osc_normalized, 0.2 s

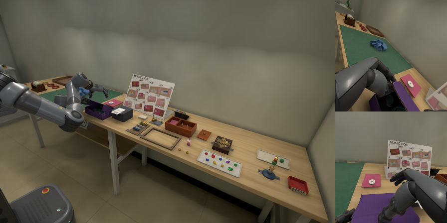R 607 -17 167, 19 41 -89, 95 -32 5, 90, tips 17 -7 124, 28 100 125, 6 100 125, -17 100 121. L 572 83 101, 87 -26 -41, -24 -96 11, 0, tips 17 -36 124, 24 -52 125, 6 -52 124, -13 -50 121. Base. Camera -16 -1135 670, 72 53 -45, 62 -78 7

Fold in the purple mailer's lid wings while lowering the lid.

[-0.004, 0.008, -0.005, 0.000, 0.014, 0.006, -1.00, 0.000, 0.000, 0.000, 0.001, 0.006, -0.006, 0.000, 0.000, 0.000, 0.000, 0.000, 0.000, 0.000, 0.000, 0.000, 0.000, 0.000, 0.000, 1.00, 0.006, 0.008, -0.001, 0.000, -0.010, 0.001, 0.000, 0.000, 0.000, 0.000, 0.000, 0.000, 0.000, 0.000, 0.000]
